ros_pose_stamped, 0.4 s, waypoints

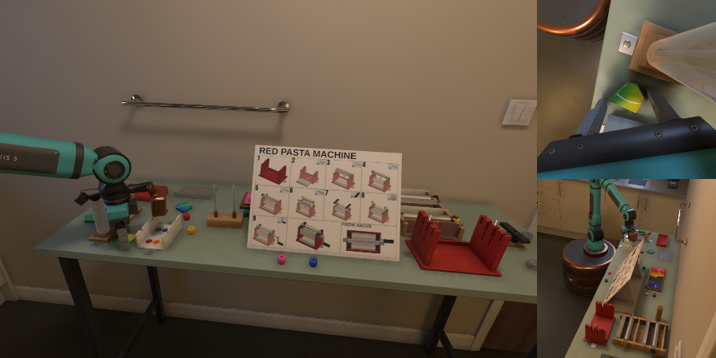R 286 -473 858, 0 0 -100, 99 13 0, 71. Base. Camera -455 -662 1343, 87 -28 -41, -29 -96 3
pose: {position: {x: 0.2861, y: -0.4727, z: 0.8579}, orientation: {x: 0.659, y: 0.752, z: 0.000, w: 0.001}}
gripper: {position: 0.0710}
base: {forward: 0.0000, left: 0.0000, turn_left: 0.000}

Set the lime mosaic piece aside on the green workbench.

pose: {position: {x: 0.2862, y: -0.4723, z: 0.8577}, orientation: {x: 0.659, y: 0.752, z: 0.000, w: 0.001}}
gripper: {position: 0.0628}
base: {forward: 0.0001, left: -0.0001, turn_left: 0.000}
